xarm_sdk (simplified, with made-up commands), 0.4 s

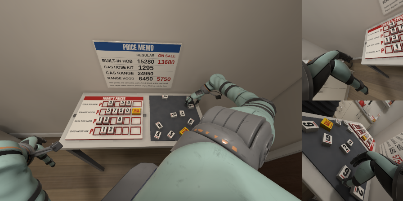R 191 -625 46, 1 0 -100, 62 79 1, 48, tips 13 9 105, 18 69 105, 4 69 105. L 396 82 218, 0 0 -100, -100 0 0, 81, tips 13 10 103, 18 -89 104, 3 -90 105. Base. Head -47 47. Camera 79 -61 631, 42 -50 -76, -73 -69 5
right.set_servo_cartesian([190.9, -625.2, 46.0, 179.6, 0.1, 141.8])
right.set_gripper_position(506)
right.move_thumb(12.6, 8.8, 104.6)
right.move_index(18.0, 69.2, 105.2)
right.move_middle(3.7, 69.5, 105.4)
left.set_servo_cartesian([396.0, 81.6, 218.0, 179.9, 0.1, -90.0])
left.set_gripper_position(850)
left.move_thumb(12.8, 10.3, 103.3)
left.move_index(17.8, -89.0, 104.3)
left.move_middle(3.4, -89.5, 105.3)
base.move(0.0, 0.0, 0.0)
head.move(-46.8, 46.6)

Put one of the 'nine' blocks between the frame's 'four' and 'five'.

right.set_servo_cartesian([188.9, -625.3, 31.7, 180.1, 0.0, 141.7])
right.move_thumb(12.7, 8.3, 104.6)
right.move_index(18.0, 68.6, 105.3)
right.move_middle(3.7, 69.4, 105.5)
left.set_servo_cartesian([395.9, 81.4, 218.0, 179.8, 0.1, -90.0])
